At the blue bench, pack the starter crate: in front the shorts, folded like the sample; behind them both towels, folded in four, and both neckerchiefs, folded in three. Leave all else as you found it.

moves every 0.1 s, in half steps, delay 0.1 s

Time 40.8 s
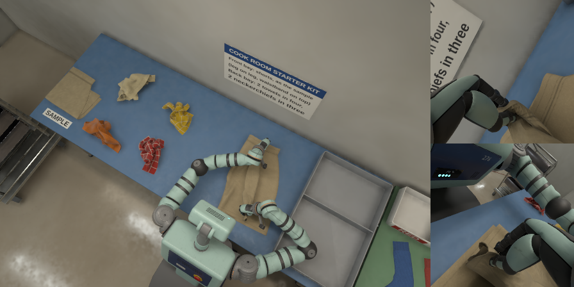C570 R526905302495599487407500536000t512525604i518537604m503539605e599893258 L557909398502594535438529427000t514476604i518463604m504466603e468889358

hold
hold
hold
R496496499 L494496499
R494496501
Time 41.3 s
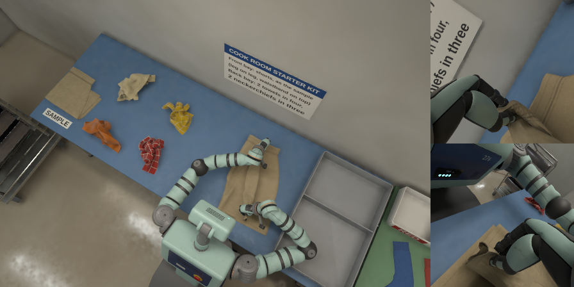C570 R526905302495599487407500536000t512525604i518537604m503539605e598893258 L557909398502594535439529427000t514476604i518463604m504466603e468889358

L494496499
L496496499
hold
hold
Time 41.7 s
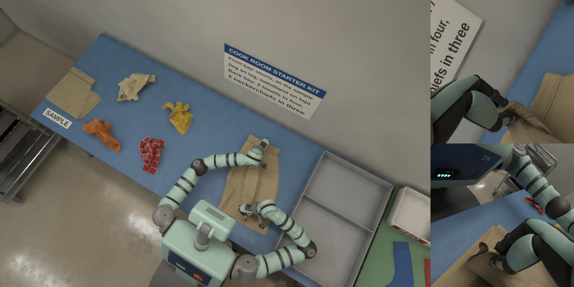C570 R526905303495599487407500536000t512525604i518537604m503539605e598893258 L557909398502594535439529427000t514476604i518463604m504466603e468890358

hold
hold
Re503490494
Re509458481
Re508432473
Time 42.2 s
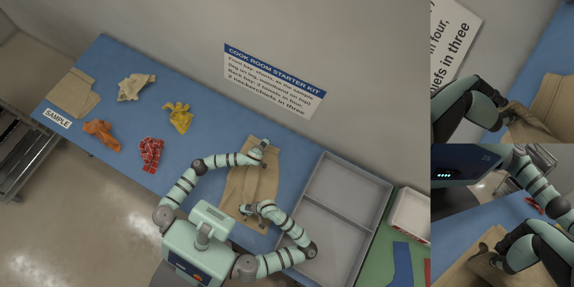C570 R526905303495599487407500536000t512525604i518537604m503539605e599892258 L557909398502594535439529427000t514476604i518463604m504466603e468890358

Re505426470
Re500430474
Re495434479
Re493436481
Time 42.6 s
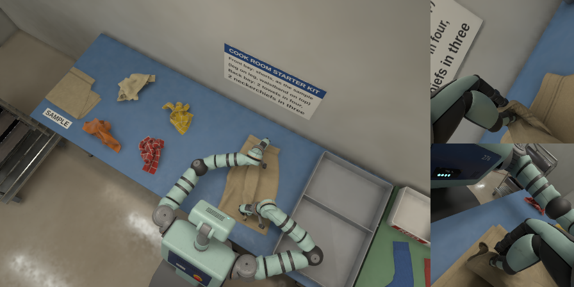C570 R526905302496599487407500536000t512525604i518537604m503539605e600876251 L557909398502594535439529427000t514476604i518463604m504466603e468889358

Re490440486
Re489452490 Le502498498
hold
hold
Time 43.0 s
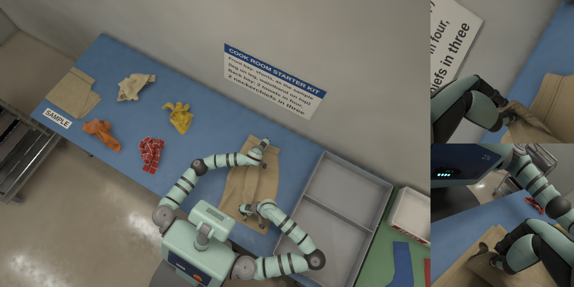C570 R526905302495599487407500536000t512525604i518537604m503539605e598862247 L556909398502594535439529427000t514476604i518463604m504466603e468889358

hold
hold
hold
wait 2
R503502496 L501500496502500500500
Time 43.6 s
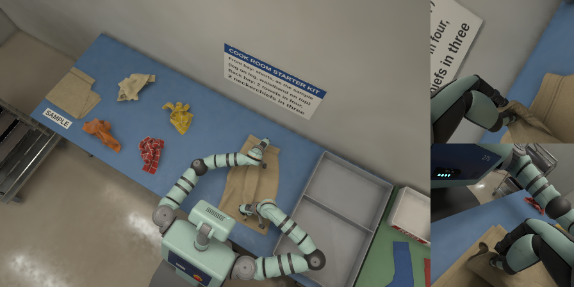C570 R526905302495599487407500536000t512525604i518537604m503539605e598862247 L557909398502594535439529427000t514476604i518463604m504466603e468889358

R507508493498500500500 L503504494502498502500
R512514490 L507506493504498503500
R516518488498498502500i496479487 L512510490506498503500
R516520486 L514512488505498505500
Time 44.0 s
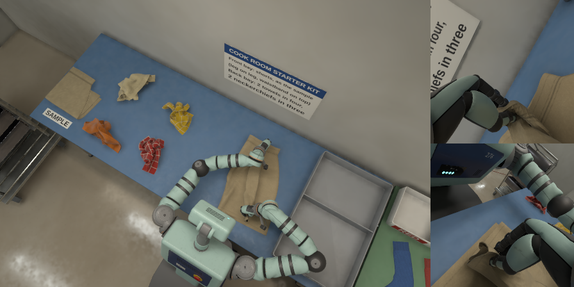C570 R529908301495599486407500536000t512525604i518537604m503539605e599864244 L559911397500593538439530427000t514476604i518463604m504466603e471890356

R516520486 L512512490505498505500
R516518486t506537481 L512512490505498505500
R518518487498500500500 L511510492505498505500
R518520487 L512510490505498505500
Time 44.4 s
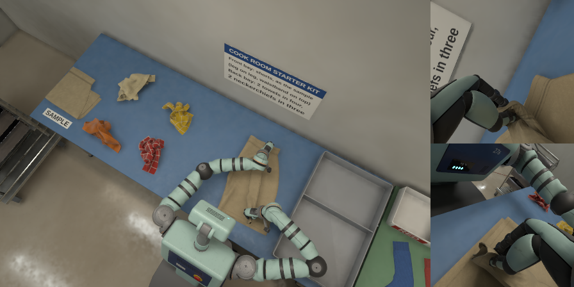C570 R533913298494599486407500536000t511525604i518537604m503539605e599865240 L562914396496591541439530427000t514476604i518463604m504466603e474890353

R518520489498500500500 L514512488505498505500
R516520488498500500500 L514512490506498503500
R516518488498500500500 L511512492506498503500
R512514490 L507508491506498503500
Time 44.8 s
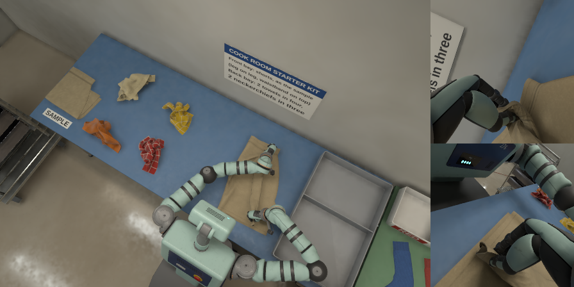C570 R537918296494599484407500536000t511525604i518537604m503539605e600867235 L566917394492589544439531427000t514476604i518463604m504466603e479890349

R509510491 L503504492504498503500
L501500496
hold
hold
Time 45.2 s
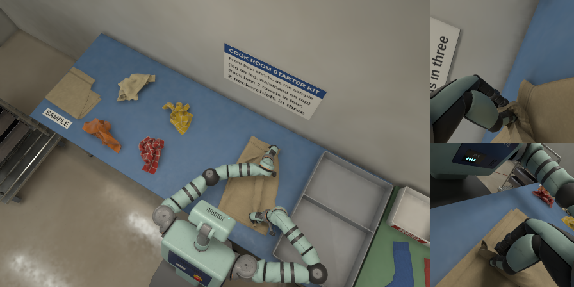C570 R539920294494598484407500536000t512525604i518537604m503539605e600868233 L567919393490588546439531427000t514476604i518463604m504466603e482890345

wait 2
R500498498t505534485i497483490m501490494 L496496497t503469486i497517490m501505496
R503498496t503517494i500502500m500505499 Lt500484495i499500499m500491501
R505496497t501496500i501520502m500521501 L499496496t499504500i501478503m499476502
R505496497t501488500i501526501m500524501 Lt499512501i501474502m499473503
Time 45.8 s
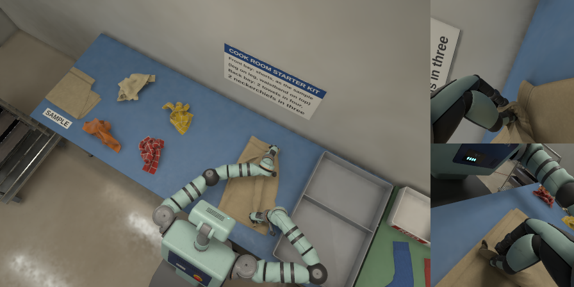C570 R540920294494598484407500536002t512527604i518540605m503542605e600868232 L567919393490588546439531427000t514474604i518460605m503461604e483890345

R503498496t501483500i499525499m500520499 L498494498t499517501i500476500m500480501
R503498496t500488500i499515499m500511499 L498494498t500512501m501487500
R503496496t500495500i499505500 L499496496t500504500i499495499m501494499
R503496496 L499496496i500499500m500497500
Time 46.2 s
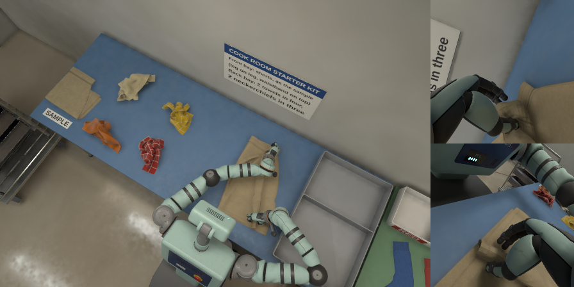C570 R541920294494598484407500536038t513514604i518565605m503564605e600868231 L568918393490588546439531427037t512486604i518435605m503437606e483890344

R505496497
R505496497 L499496496
R502498498t500501500
R502498498 L499496496
